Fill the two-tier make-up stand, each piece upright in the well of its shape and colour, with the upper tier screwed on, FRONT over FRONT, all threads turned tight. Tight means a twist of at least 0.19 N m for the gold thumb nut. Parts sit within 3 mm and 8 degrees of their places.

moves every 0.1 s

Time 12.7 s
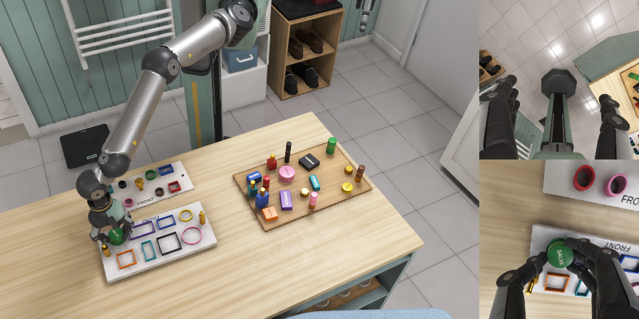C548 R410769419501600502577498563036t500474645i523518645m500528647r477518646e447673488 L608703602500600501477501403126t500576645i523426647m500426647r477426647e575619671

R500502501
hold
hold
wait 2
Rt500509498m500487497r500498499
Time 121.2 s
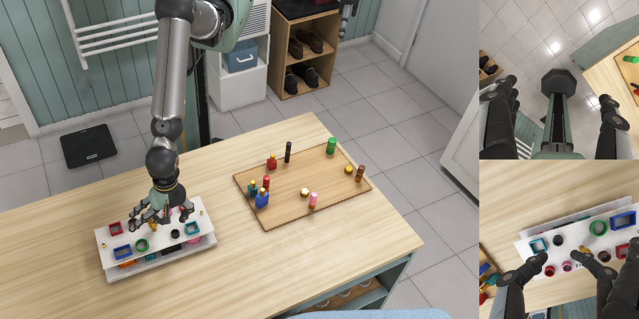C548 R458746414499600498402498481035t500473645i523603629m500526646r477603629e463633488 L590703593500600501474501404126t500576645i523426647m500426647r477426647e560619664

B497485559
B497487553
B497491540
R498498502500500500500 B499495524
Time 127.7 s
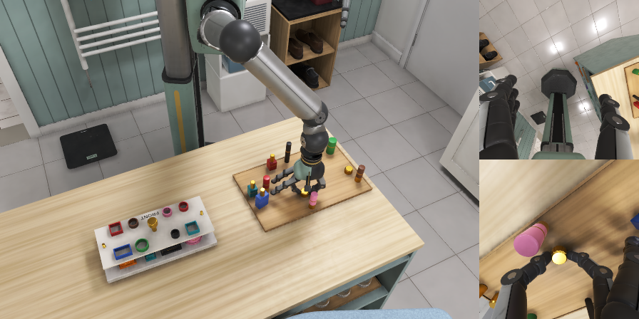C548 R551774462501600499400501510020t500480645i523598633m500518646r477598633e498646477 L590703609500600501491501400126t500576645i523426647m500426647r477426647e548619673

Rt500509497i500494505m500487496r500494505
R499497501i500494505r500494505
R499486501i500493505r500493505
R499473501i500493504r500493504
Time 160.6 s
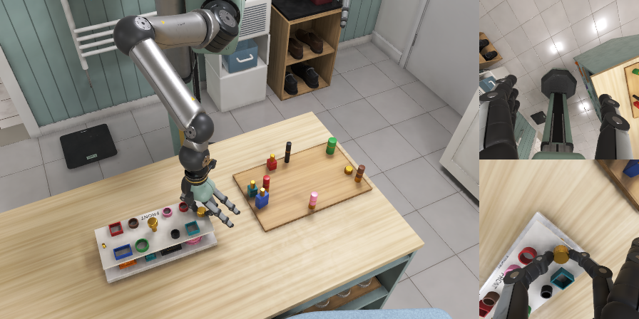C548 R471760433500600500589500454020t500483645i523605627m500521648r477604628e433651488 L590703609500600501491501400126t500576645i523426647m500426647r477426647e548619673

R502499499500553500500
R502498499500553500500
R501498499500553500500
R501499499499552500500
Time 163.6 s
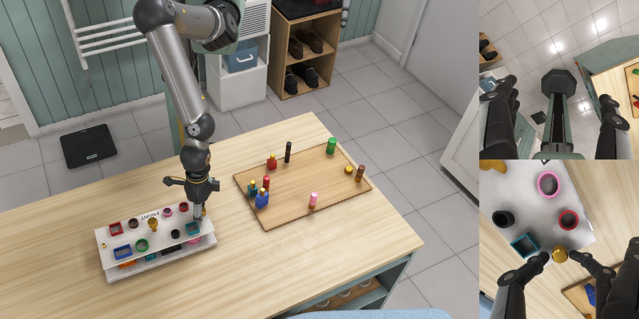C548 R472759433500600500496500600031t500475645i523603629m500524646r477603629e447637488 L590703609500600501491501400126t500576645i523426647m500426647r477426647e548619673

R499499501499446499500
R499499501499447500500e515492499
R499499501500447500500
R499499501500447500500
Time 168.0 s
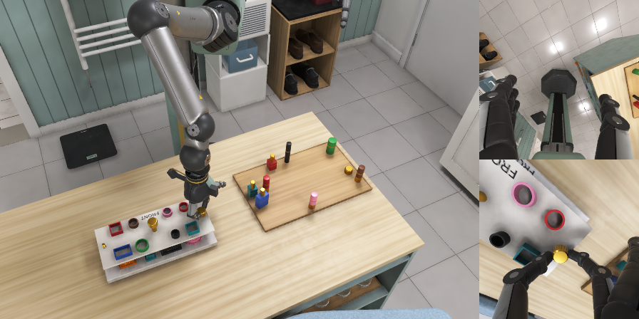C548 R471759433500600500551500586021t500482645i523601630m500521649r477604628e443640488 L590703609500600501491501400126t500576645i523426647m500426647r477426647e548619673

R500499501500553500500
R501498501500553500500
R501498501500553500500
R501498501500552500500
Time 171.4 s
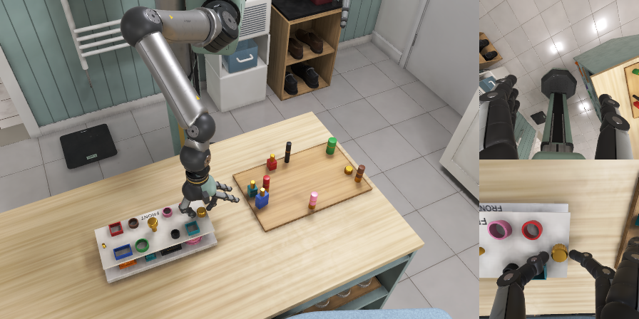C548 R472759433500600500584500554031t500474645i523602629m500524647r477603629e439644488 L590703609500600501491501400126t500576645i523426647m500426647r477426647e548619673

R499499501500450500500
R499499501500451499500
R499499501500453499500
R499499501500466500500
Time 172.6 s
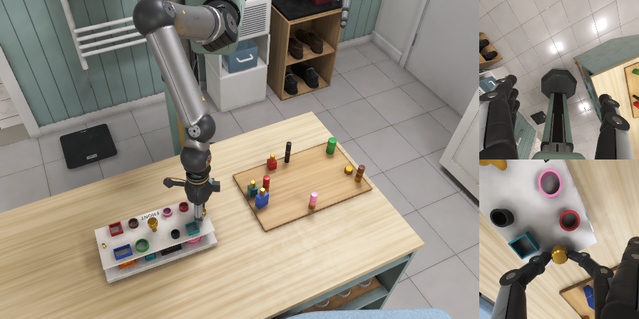C548 R472760433500600500505500600024t500479645i523602630m500520647r477603629e447638488 L590703609500600501491501400126t500576645i523426647m500426647r477426647e548619673

R499500501t500505500m500499500
Rt500505500
Rt500511496i500499501m500481493r500497503
Rt500521490i500496503m500464482r500494505
Rt500528484i500493506m500456472r500494505
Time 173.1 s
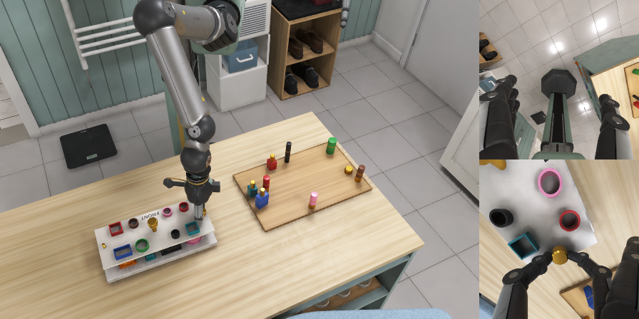C548 R472760433500600500505500600018t500482645i523600632m500518647r477599632e447638488 L590703609500600501491501400126t500576645i523426647m500426647r477426647e548619673

Rt500526486i500493505m500459475r500494505
R499498501499501499500t500525487i500494505m500460477r500494505
R499498501499508500500i500494505m500461478r500494505
R499498501500517500500i500493504r500493505
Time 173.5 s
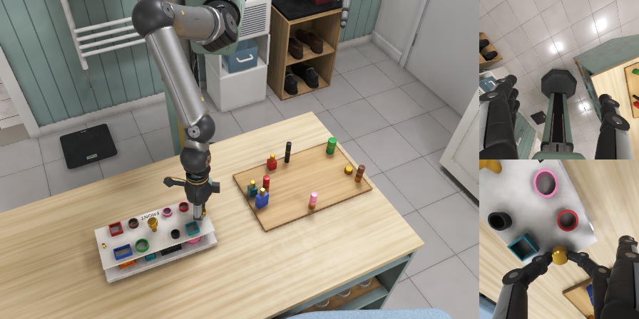C548 R472760433500600500513500599017t500483644i523593637m500518646r477593637e447638488 L590703609500600501491501400126t500576645i523426647m500426647r477426647e548619673

R499498501500520500500i500495504
R499498501499521500500t500524488i500495503
R499498501499521500500i500494503r500497502
R499498501500520500500i500496502
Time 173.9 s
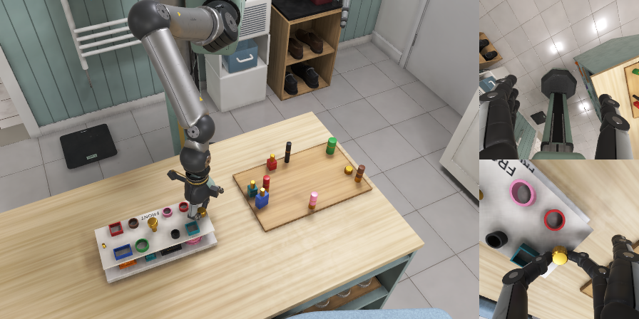C548 R472760433500600500543500590017t500483644i523585642m500518646r477588640e444640488 L590703609500600501491501400126t500576645i523426647m500426647r477426647e548619673

R499498501500520500500i500496502
R500498501499520500500i500496502
R500498501499521500500
R499498501500520500500
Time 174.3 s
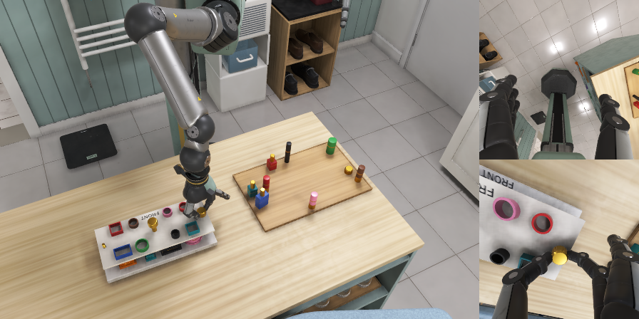C548 R471760433500600500568500573018t500482644i523581644m500518646r477587641e442642488 L590703609500600501491501400126t500576645i523426647m500426647r477426647e548619673

R500498500500515500500t500525487i500497501
R500498500500511500500
R499499501500498500500
hold
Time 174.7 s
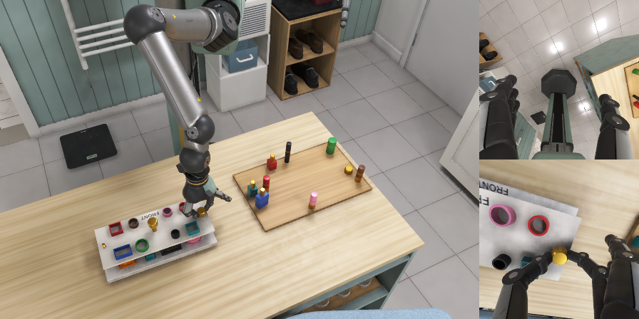C548 R471760433500600501572499569018t500482644i523578645m500518646r477587641e441643488 L590703609500600501491501400126t500576645i523426647m500426647r477426647e548619673

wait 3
Rt500518492m500471486
Rt500505498m500491497
Rt500499500m500500501
Rm500501500
Rt500499500
Rm500500499
Rt500497500m500502500
Rt500493500i500509495m500505500r500506496
Rt500493500i500516491m500506500r500511492
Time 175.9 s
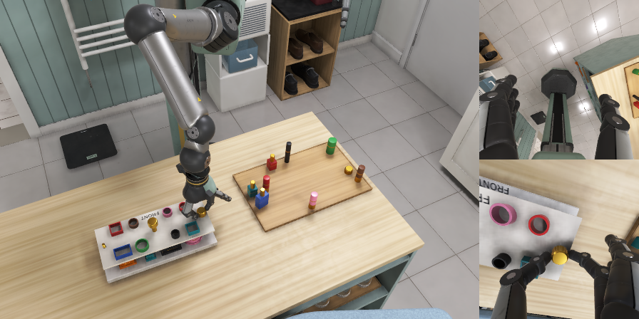C548 R472760433500600500573500569026t500478645i523580644m500522647r477588641e441643488 L590703609500600501491501400126t500576645i523426647m500426647r477426647e548619673

Rt500495500i500517490m500503500
Rt500498500i500515490r500508493
Ri500510492r500507494
R499496501r500507494
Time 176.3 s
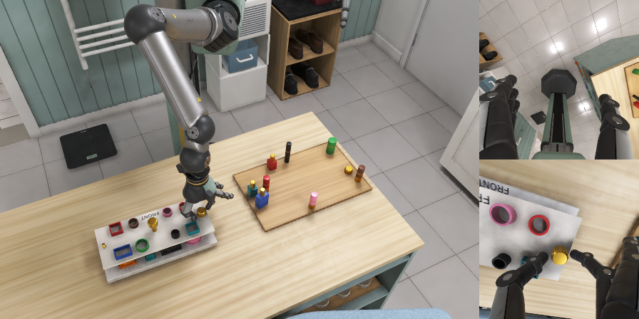C548 R471760433500600500573500569034t500473645i523598633m500525647r477596635e441643488 L590703609500600501491501400126t500576645i523426647m500426647r477426647e548619673

R500485501i500504497
R502472503r500504496
R510463507i500501499r500502498
R521464512500499500500r500502498
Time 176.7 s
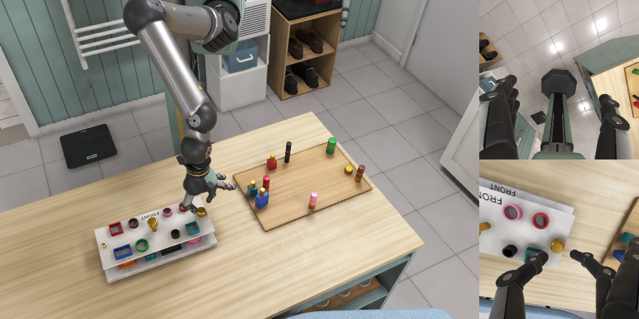C548 R474750434500600500573500569034t500473645i523603629m500525647r477600632e441638492 L590703609500600501491501400126t500576645i523426647m500426647r477426647e548619673

R534477516r500504496
R543494519500499500500i500504497r500504496
R545504520500499500500i500504496
R545508521
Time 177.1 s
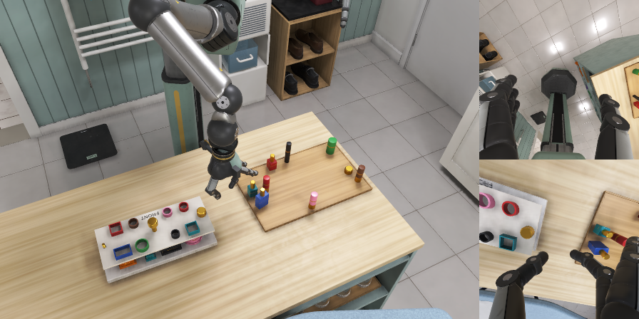C548 R491745442500600500572500570034t500473645i523601630m500525647r477600631e445636491 L590703609500600501491501400126t500576645i523426647m500426647r477426647e548619672

R545508521500499500500i500501499
R545507521
R546508522500499499500
R545508521499499499500
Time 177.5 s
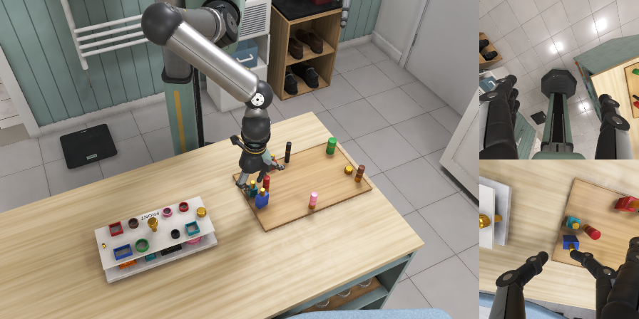C548 R512750451500600500571500571034t500473645i523603629m500525647r477600632e454641483 L590703609500600501491501400126t500576645i523426647m500426647r477426647e548619673

R545508521499499500500
R545508521500499500500
R545508521500499500500
R545508521
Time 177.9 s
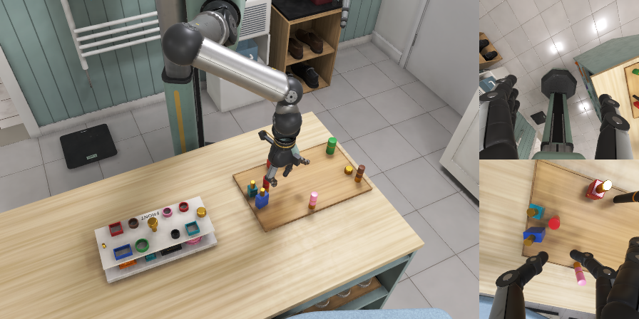C548 R533754460500600499570501572034t500473645i523602629m500525647r477600632e466650474 L590703609500600501491501400126t500576645i523426647m500426647r477426647e548619673

R541507519500499500500
R539506518
R535505517499499499500e533521492
R529504514e531501500
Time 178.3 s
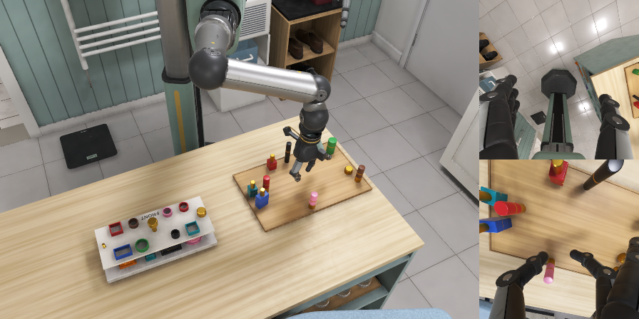C548 R550757467499600499569501572034t500473645i523602629m500525647r477600632e481661469 L590703609500600501491501400126t500576645i523426647m500426647r477426647e548619673

R528504514e535484507
R532505516500499499500e542478512
R540506519
R545507521500499500500
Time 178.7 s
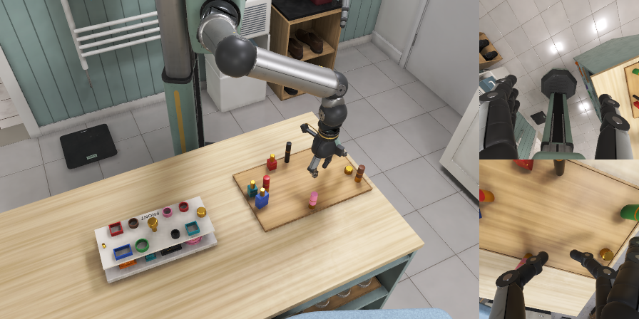C548 R565760474500600499568501573034t500473645i523602629m500525647r477600632e499654473 L590703609500600501491501400126t500576645i523426647m500426647r477426647e548619673

R546508521500499500500
R544507520500498499500
R539506519
R530506515
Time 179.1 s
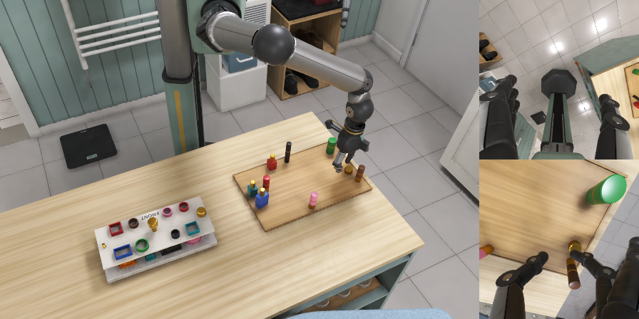C548 R585764483499600498567502574034t500473645i523602629m500525647r477600632e520652482 L590703609500600501491501400126t500576645i523426647m500426647r477426647e548619673

R518508509
R508506504
R502502502
hold
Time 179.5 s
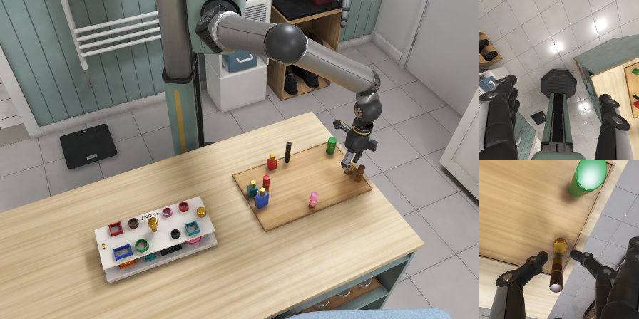C548 R590767485499600499567501574034t500473645i523602629m500525647r477600632e526654485 L590703609500600501491501400126t500576645i523426647m500426647r477426647e548619673

hold
hold
hold
hold
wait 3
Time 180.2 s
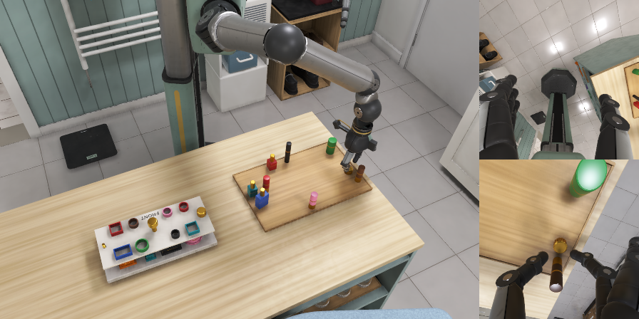C548 R590767485500600499567501574034t500473645i523602629m500525647r477600632e525654485 L590703609500600501491501400126t500576645i523426647m500426647r477426647e548619673

R498507502
R498514504500499499500
R498515503
R499512501
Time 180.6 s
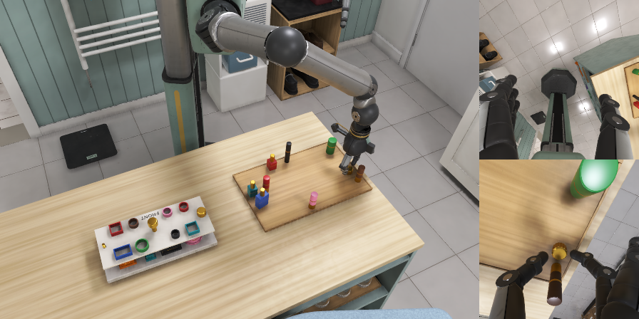C548 R590772486500600499566501575034t500473645i523602629m500525647r477600632e526656485 L590703609500600501491501400126t500576645i523426647m500426647r477426647e548619673

R499506501
hold
hold
hold
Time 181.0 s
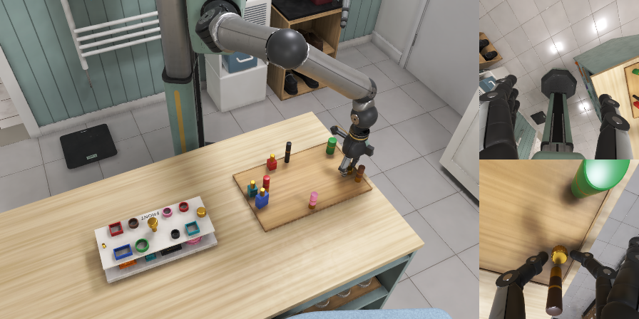C548 R590774486501600499566501575034t500473645i523602629m500525647r477600632e527657484 L590703609500600501491501400126t500576645i523426647m500426647r477426647e548619673

Rt500501500m500498500r500503497
Rt500505500m500494500
hold
Rt500505500m500494500r500503497
R499499501t500505500m500496500
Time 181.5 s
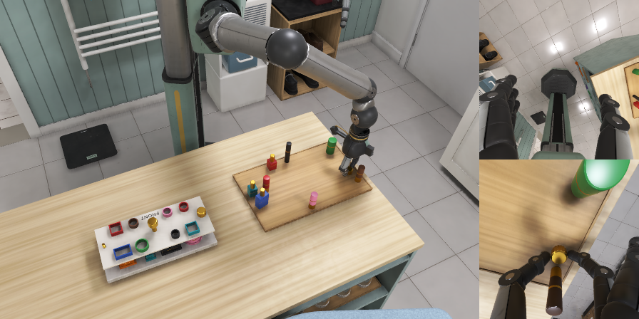C548 R590774486501600499566501575024t500478645i523602629m500520647r477599632e527657484 L590703609500600501491501400126t500576645i523426647m500426647r477426647e548619673

Rt500502500m500496499
Rt500505499i500497503m500491497r500502499
Rt500507497i500494505m500486495r500498502
Rt500508497i500494505r500495504
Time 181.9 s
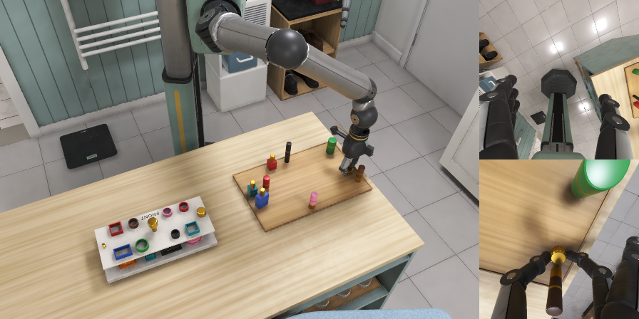C548 R590774486501600499566501575021t500479645i523599632m500518647r477599633e527657484 L590703609500600501491501400126t500576645i523426647m500426647r477426647e548619673

Rt500509497i500494505m500487495r500494505
R499496501i500494505r500493505
R498485501i500494505r500494504
R496472500i500494505
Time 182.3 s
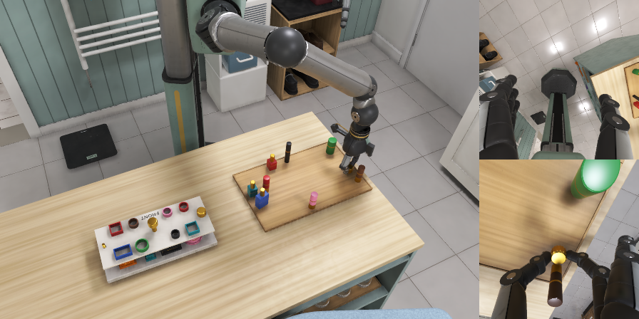C548 R590770486501600499566500575020t500479645i523592638m500518646r477590639e526656484 L590703609500600501491501400126t500576645i523426647m500426647r477426647e548619673

R485464495500497500500r500495503
R473462490500495500500r500494503
R461472484500493500500
R453484481500491501500r500495503
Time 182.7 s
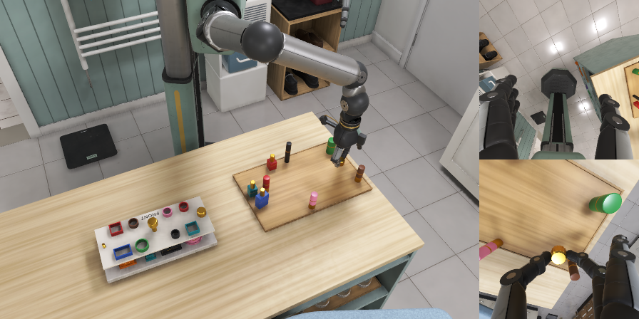C548 R577757480501600499559500580020t500479645i523588641m500518646r477584642e511649480 L590703609500600501491501400126t500576645i523426647m500426647r477426647e548619673

R450492480500491501500i500501499r500494503
R451494480500491501500
R452495481500490501500e455506490
R453495482499491501500e458502495
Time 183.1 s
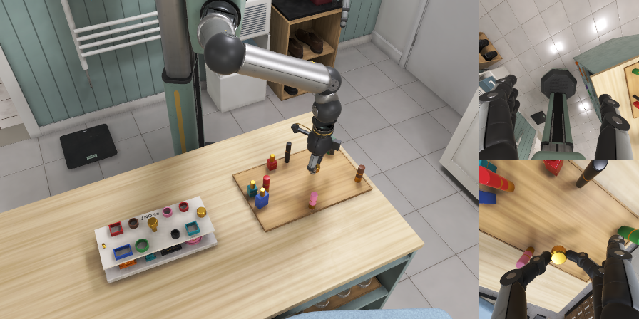C548 R556755471501600499547500588020t500479645i523585643m500518646r477579645e489652472 L590703609500600501491501400126t500576645i523426647m500426647r477426647e548619673

R454494482499492501500e461496500
R454494482500491501500e464488506
R453495481500491501500e466482511
R451495480500491501500
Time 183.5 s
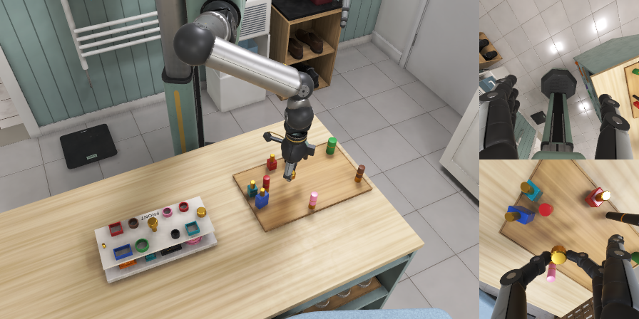C548 R536753462501600500535500594020t500479645i523585643m500518646r477579645e471648475 L590703609500600501491501400126t500576645i523426647m500426647r477426647e548619673

R450494480500491501500
R450494480500491500500
R451494481500491500500
R450494480499490500500
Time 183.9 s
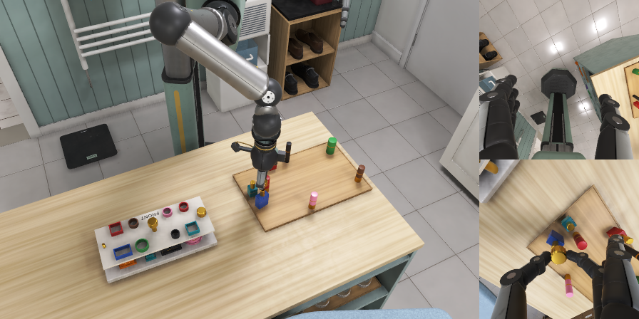C548 R514751453501600500521500598020t500479645i523585643m500518646r477579645e457639483 L590703609500600501491501400126t500576645i523426647m500426647r477426647e548619673

R451494480499490500500
R452494481500491501500
R451494481500491501500
R451494480500491500500
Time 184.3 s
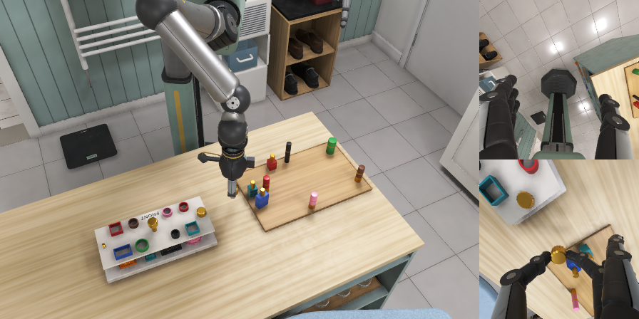C548 R493748444500600499506501600020t500479645i523585643m500518646r477579645e449634491 L590703609500600501491501400126t500576645i523426647m500426647r477426647e548619673

R452494481500491500500
R450494480499491500500
R450495480499490500500
R451494480500490500500
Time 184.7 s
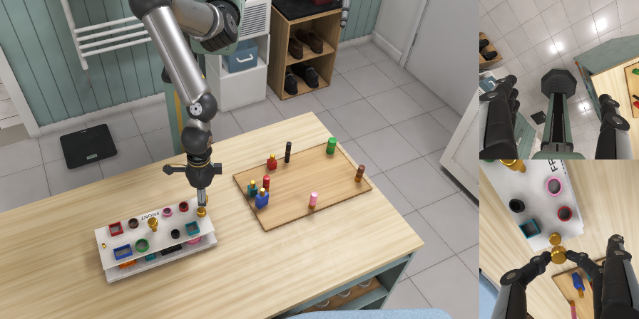C548 R471746434500600499491501600020t500479645i523585643m500518646r477579645e445631495 L590703609500600501491501400126t500576645i523426647m500426647r477426647e548619673

R451494480500491501500
R451494480499491501500
R452495481499491500500
R450494481500491500500
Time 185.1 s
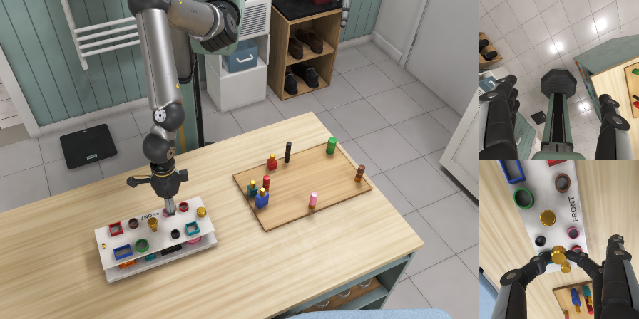C548 R449744425500600499477501597020t500479645i523585643m500518646r477579645e444632495 L590703609500600501491501400126t500576645i523426647m500426647r477426647e548619673

R450494481500490500500
R451495480499490500500
R452495480499491500500
R451495480499491501500
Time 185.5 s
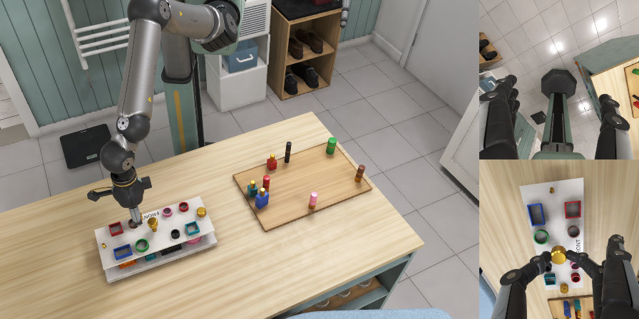C548 R428742415500600499463501593020t500479645i523585643m500518646r477579645e444637491 L590703609500600501491501400126t500576645i523426647m500426647r477426647e548619673

R451496481499491501500
R452500481499491500500
R459511483500492500500
R470525488500494500500
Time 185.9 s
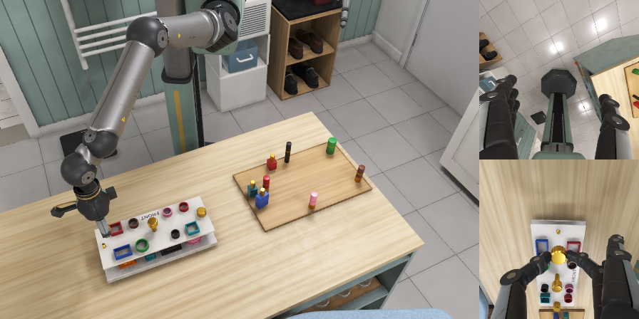C548 R409745407500600500451500587020t500479645i523585643m500518646r477579645e442649484 L590703609500600501491501400126t500576645i523426647m500426647r477426647e548619673

R483529493499497501500
R493523498499499501500
R498514502
R500505503
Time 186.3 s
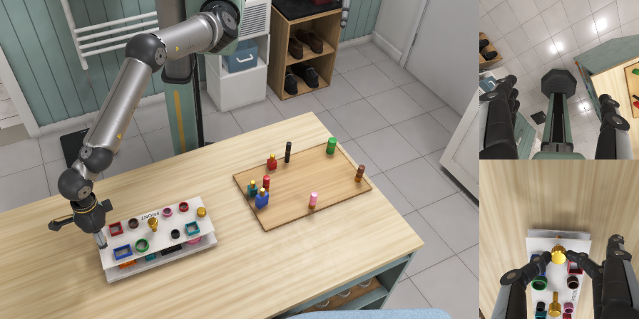C548 R406754406500600499449500586020t500479645i523585643m500518646r477579645e440658480 L590703609500600501491501400126t500576645i523426647m500426647r477426647e548619673

R500501502
hold
hold
hold
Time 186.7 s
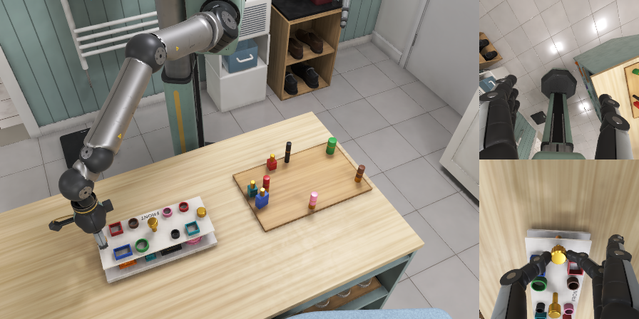C548 R406754406500600499449501586020t500479645i523585643m500518646r477579645e440658480 L590703609500600501491501400126t500576645i523426647m500426647r477426647e548619673

hold
hold
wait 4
R499500501
R499500501500500499500
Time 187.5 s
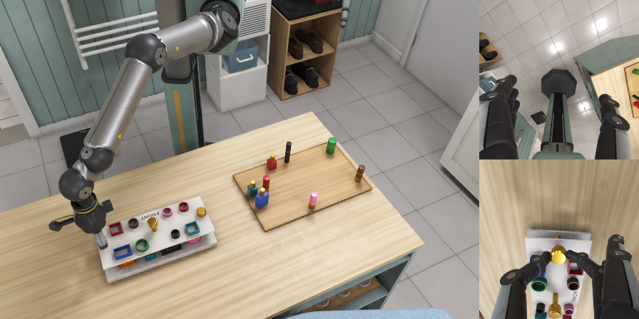C548 R406755406500600499449501586020t500479645i523585643m500518646r477579645e440658480 L590703609500600501491501400126t500576645i523426647m500426647r477426647e548619673

R499501501
R499501501
R499502501
R499502501
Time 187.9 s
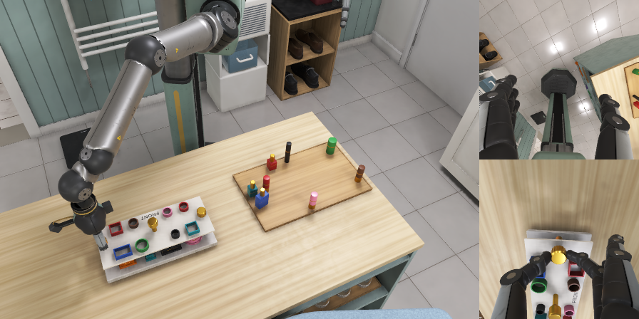C548 R406756406500600499449501586020t500479645i523585643m500518646r477579645e440659480 L590703609500600501491501400126t500576645i523426647m500426647r477426647e548619673

R500503502
R499503502
R499503501
R499503501
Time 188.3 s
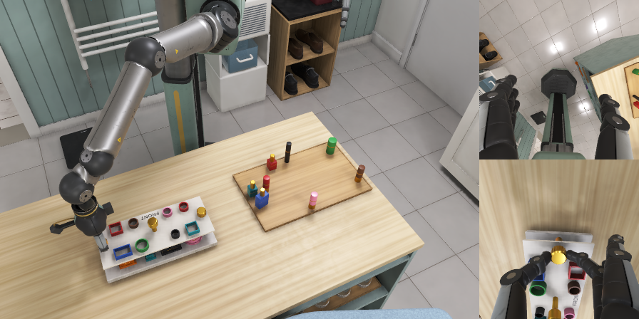C548 R406758406500600499449501586020t500479645i523585643m500518646r477579645e440660480 L590703609500600501491501400126t500576645i523426647m500426647r477426647e548619673

R500502501
hold
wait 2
Rt500509497i500502499m500488496r500506497
hold
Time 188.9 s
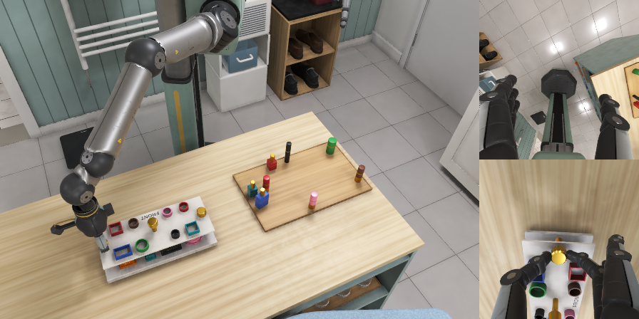C548 R406758406500600499449501586020t500480645i523585643m500518646r477580644e440661480 L590703609500600501491501400126t500576645i523426647m500426647r477426647e548619673

hold
Ri500502499m500487496r500506497
Ri500502499r500506497
Rr500506497
